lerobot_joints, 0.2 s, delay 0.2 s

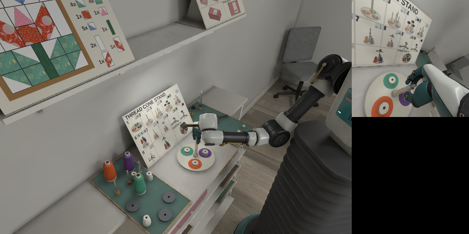R joints 26 -2 75 -40 -100 86, 490 -322 136, 0 0 -100, -5 -100 0, 16, tips 13 29 124, 24 61 126, 5 59 125, -10 41 57, -22 42 51. Torso joints 458. Base. Camera 750 516 941, -14 -78 -61, -99 17 1
{"j1.pos": 26.1, "j2.pos": -2.2, "j3.pos": 74.9, "j4.pos": -40.0, "j5.pos": -100.4, "j6.pos": 86.0, "grip.pos": 17, "thumb_x.pos": 13.1, "thumb_y.pos": 28.7, "thumb_z.pos": 123.8, "index_x.pos": 24.0, "index_y.pos": 60.9, "index_z.pos": 125.8, "middle_x.pos": 5.3, "middle_y.pos": 59.0, "middle_z.pos": 125.1, "ring_x.pos": -9.6, "ring_y.pos": 41.4, "ring_z.pos": 56.5, "little_x.pos": -22.1, "little_y.pos": 41.7, "little_z.pos": 51.0, "t1.pos": 457.6, "forward.pos": 0.0, "left.pos": 0.0, "turn_left.pos": 0.0}

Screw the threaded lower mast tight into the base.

{"j1.pos": 12.9, "j2.pos": 4.1, "j3.pos": 96.5, "j4.pos": -19.9, "j5.pos": -80.7, "j6.pos": 39.7, "grip.pos": 23, "thumb_x.pos": 14.5, "thumb_y.pos": 28.5, "thumb_z.pos": 124.0, "index_x.pos": 23.9, "index_y.pos": 66.5, "index_z.pos": 126.0, "middle_x.pos": 6.0, "middle_y.pos": 65.9, "middle_z.pos": 125.9, "ring_x.pos": -9.7, "ring_y.pos": 40.7, "ring_z.pos": 62.2, "little_x.pos": -20.7, "little_y.pos": 38.2, "little_z.pos": 57.7, "t1.pos": 457.6, "forward.pos": 0.1, "left.pos": 0.0, "turn_left.pos": 0.0}
